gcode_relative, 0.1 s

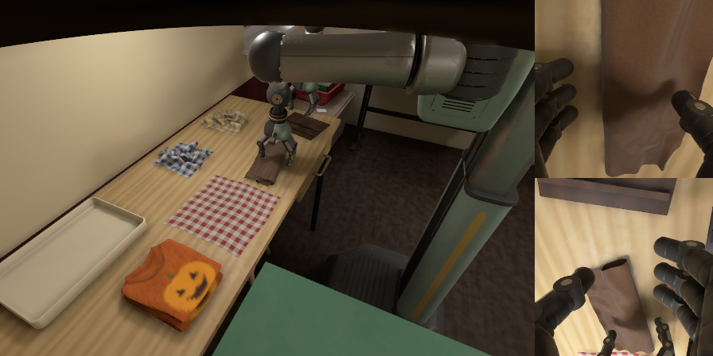R 500 -163 922, 9 -1 -100, -100 3 -9, 50, tips 0 -34 145, 23 33 147, 0 33 147, -23 33 147. L 507 40 826, 1 0 -100, 99 14 1, 82, tips 0 51 145, 23 -49 147, 0 -48 147, -23 -49 147. Base. Camera 173 842 1446, 32 -70 -64, -91 -42 1

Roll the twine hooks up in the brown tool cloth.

T1 G91 G1 X0.0 Y0.0 Z0.0 A0.0 B0.0 C0.0 S50.4
T2 G91 G1 X0.0 Y-0.1 Z-4.3 A0.0 B0.0 C0.0 S76.4
T2 M100 (index) 0.0 1.2 0.0
T2 M100 (ring) 0.0 1.2 0.0
